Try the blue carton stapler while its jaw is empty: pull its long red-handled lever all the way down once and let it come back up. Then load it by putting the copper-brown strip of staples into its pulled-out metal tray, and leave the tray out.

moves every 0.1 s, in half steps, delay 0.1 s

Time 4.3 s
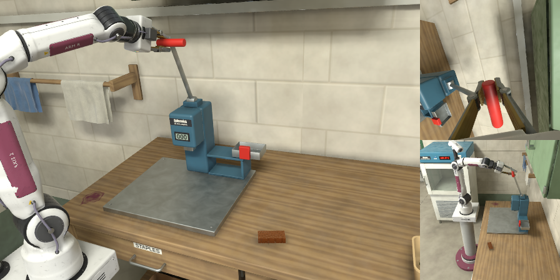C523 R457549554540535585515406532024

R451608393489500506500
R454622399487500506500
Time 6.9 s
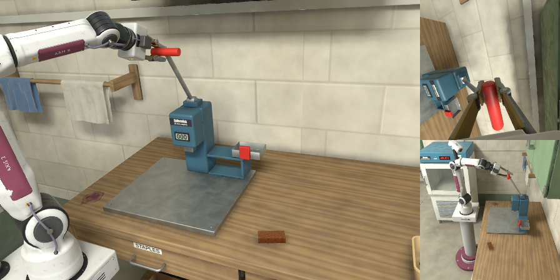C523 R455552549539539583516408536024

R528466563507500497540
R524474553507500497540
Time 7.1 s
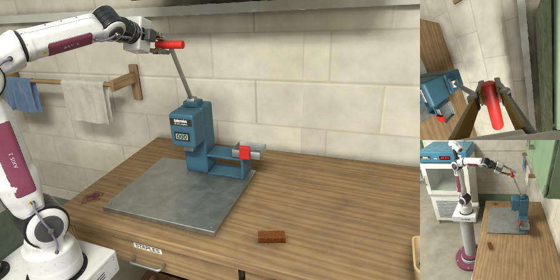C523 R458548555539537584516407534024

R517482535507500497540
R507488517506500499540
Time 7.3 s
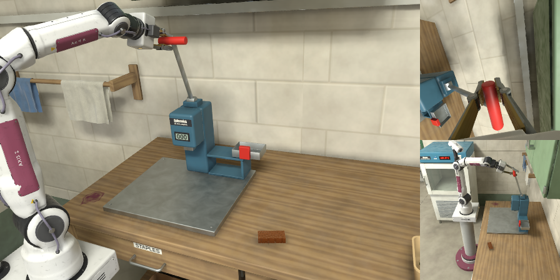C523 R460546560540537584515407533024

hold
R500498502
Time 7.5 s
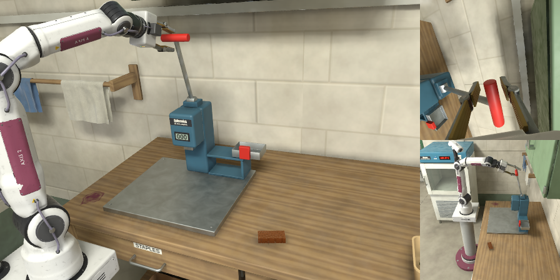C523 R461545562540535585515406532063

hold
hold
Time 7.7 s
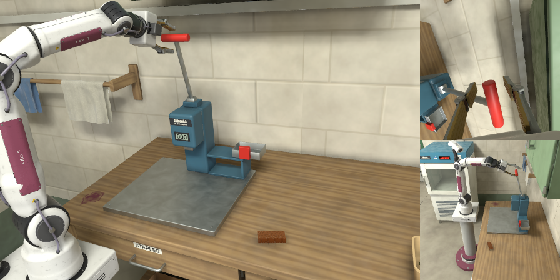C523 R461545562540534585515406531064

hold
R491492482500500500494
R482486461
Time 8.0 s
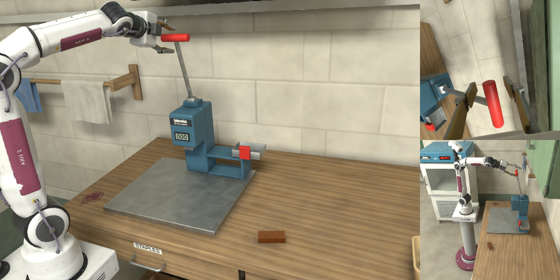C523 R461545562540534585515406531064

R475478429502504502500
R476484409507510507500
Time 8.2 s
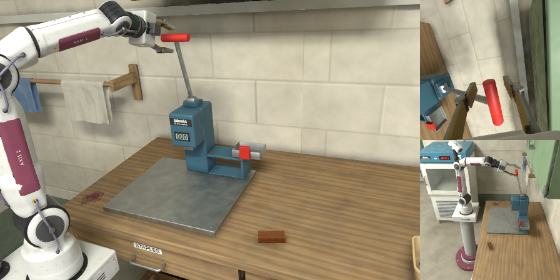C523 R460544560540534585515406531064

R498510388518524515500
R522544378528538525500
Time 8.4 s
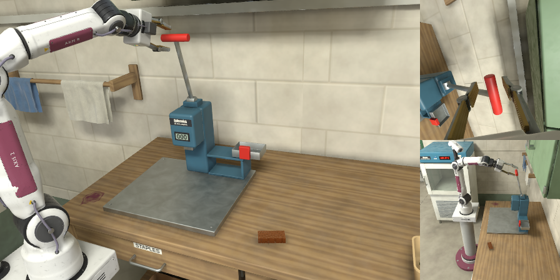C523 R458542553541533585516406529058

R550576379537550532500
R565596387539558537500
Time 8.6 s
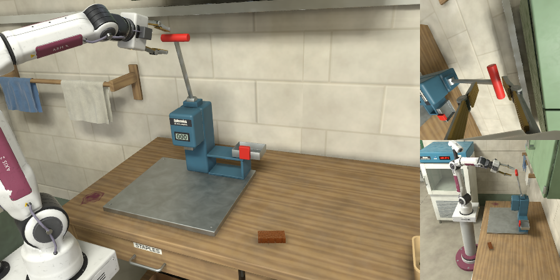C523 R459544544546530583524405521058

R578608395538560539500
R581616402536562538500
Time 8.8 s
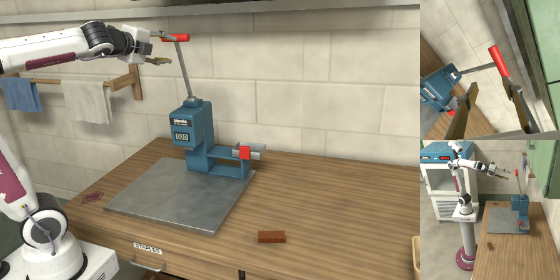C523 R463551534556525579535407505058

R585620404534562540500
R582622408532562540500
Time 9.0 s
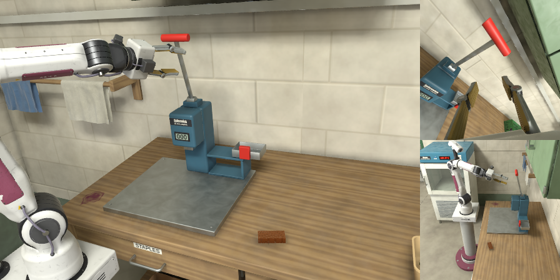C523 R470560526565524572545411489058

R579618416528558539500
R574616421524556538500
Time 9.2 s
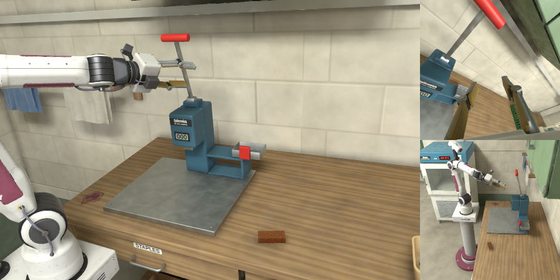C523 R476569519574525562551419472058

R569612426520554538500
R564610429518552537500
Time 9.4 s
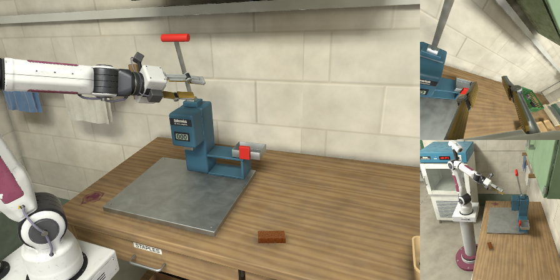C523 R482578512580529552554427458058

R564614429518554541500
R567620426519558546500
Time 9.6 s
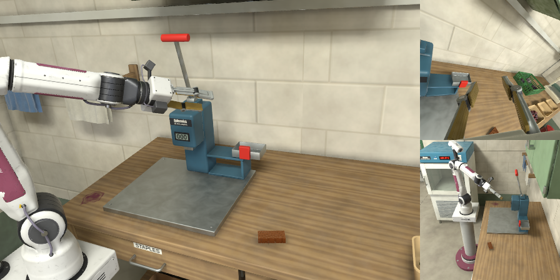C523 R488587506584535542554436446058

R570628420520562550500
R572638417521566554500
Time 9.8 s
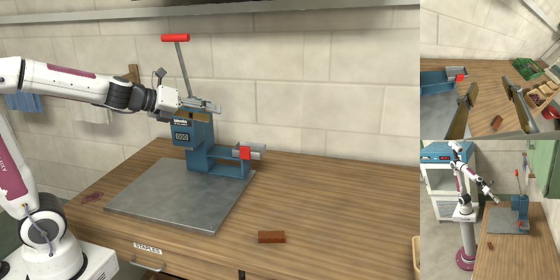C523 R493595501585542532552444435058

R568634418520566554500
R566634420520566554500
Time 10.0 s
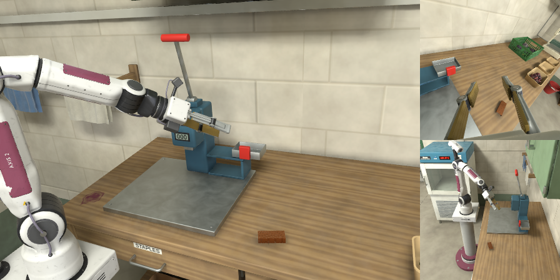C523 R499607494582553520547457423058

R565634424520566554500
R563636425520566552500
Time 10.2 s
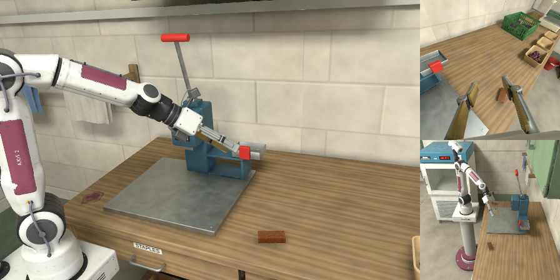C523 R504618487576565508537468413058

R562636429518564552500
R560636433518562550500
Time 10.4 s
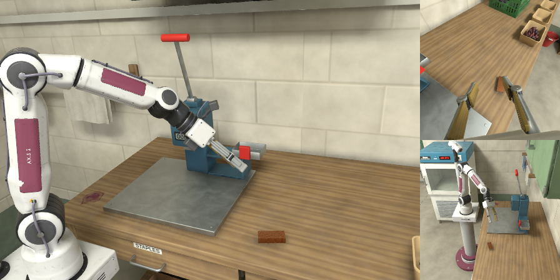C523 R510629481566575499525478406058

R556628444515554543500
R550618456513542534500
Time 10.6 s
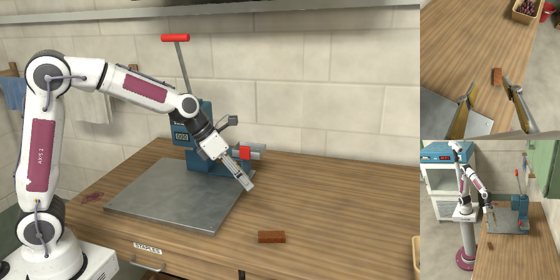C523 R515640475553584493510485402058

R544600469509528522500
R536582480504516511500
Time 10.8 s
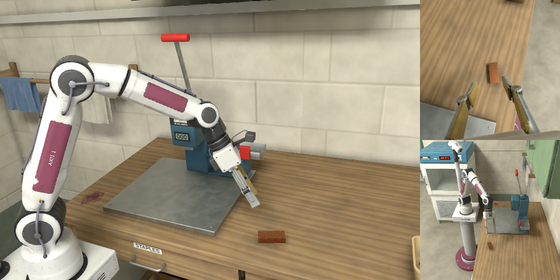C523 R519650471542590490498490401058

R524558488
R513532494
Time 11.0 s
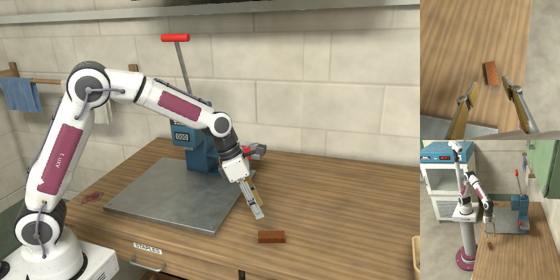C523 R523658469537592489492491401058

hold
hold
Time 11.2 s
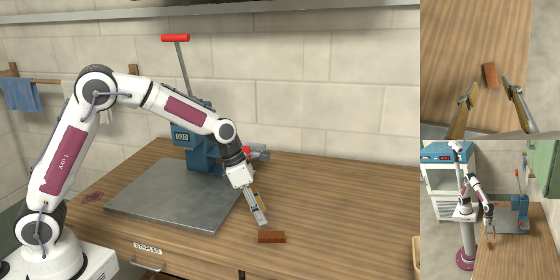C523 R524662468536593489491491401058

hold
R502502500
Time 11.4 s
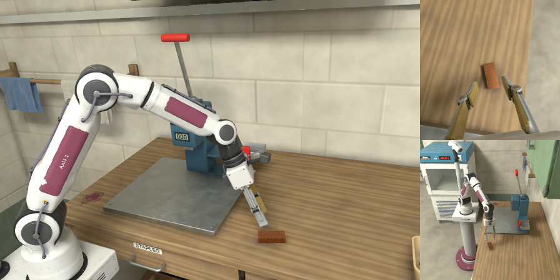C523 R524662468537592489491491401058

R509518497
R515538492
R524556490
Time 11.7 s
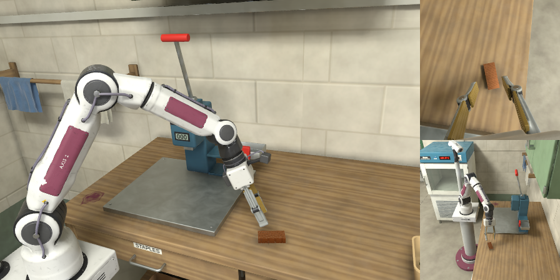C523 R525662468537592489491491401058

R526566490
R528562492500498498500
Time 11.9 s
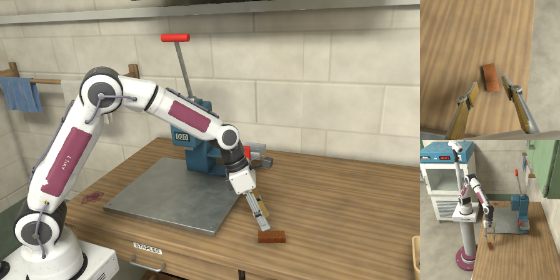C523 R526667467537592489491491401058

R524554492500498498469
R515536494
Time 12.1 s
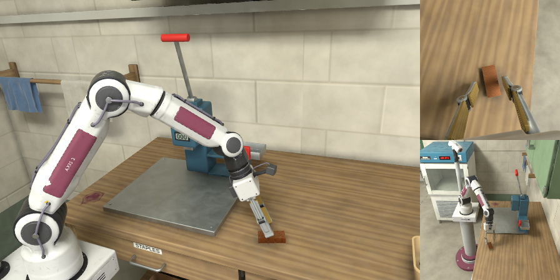C523 R528672467537592489491491401058

R509520497
R502508498
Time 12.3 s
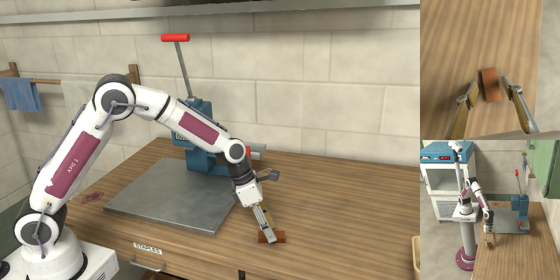C523 R530676466537592489492491401054

hold
hold
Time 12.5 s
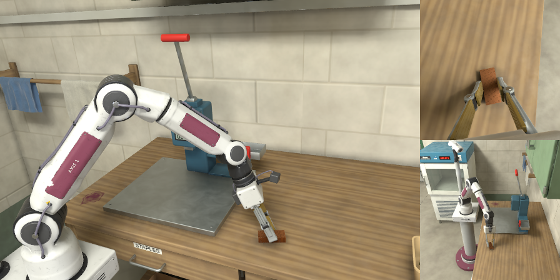C523 R531676466537592489492492401034

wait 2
R500482500
R501458504
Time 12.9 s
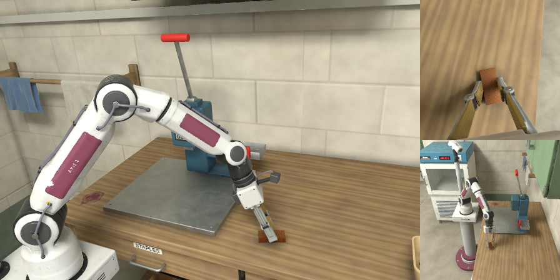C523 R531676466537592489492492401034

R510430524501502496500
R519414548501506492500
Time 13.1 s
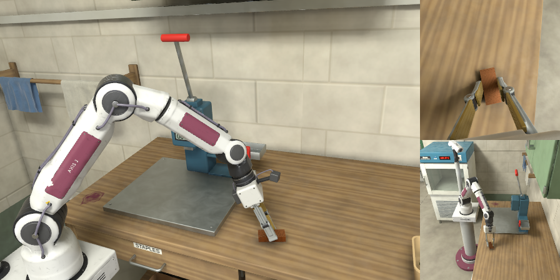C523 R531674466538592489492492401034

R530410578504510488500
R536412601506514487500
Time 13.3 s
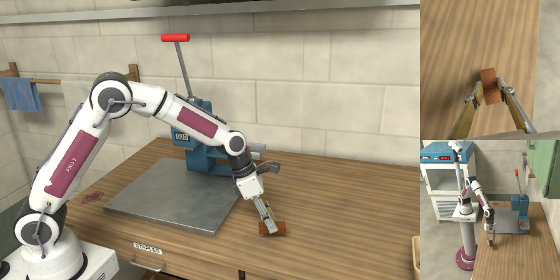C523 R532668469539592489491492401034

R541418618508514487500
R540424626510514487500
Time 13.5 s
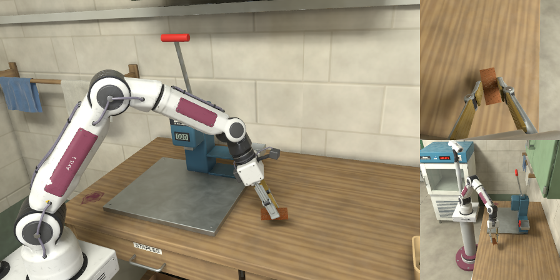C523 R535660476542590489487494401034

R539430632512514488500
R534434635514514486500
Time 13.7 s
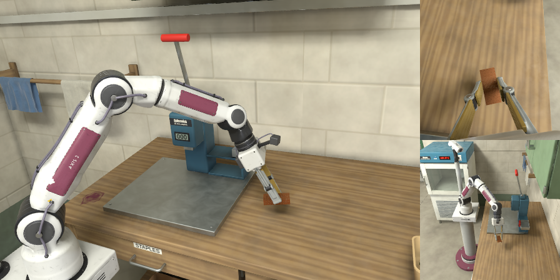C523 R538654486544589489483497402034

R532440639514516488500
R526442640516516488500
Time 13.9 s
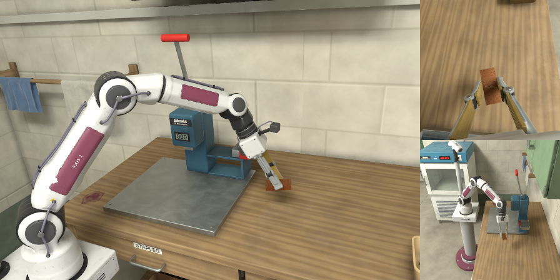C523 R541648497547588490478501402034

R517448643516516490500
R507452645515514492500
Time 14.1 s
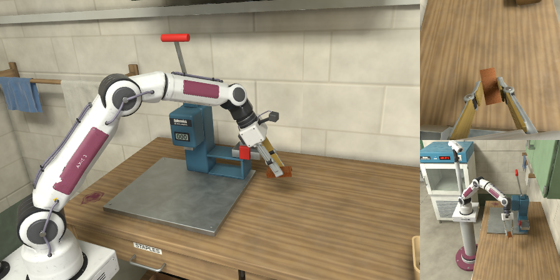C523 R543644509549587492474505404034

R492458647513514496500
R478466644512514500500
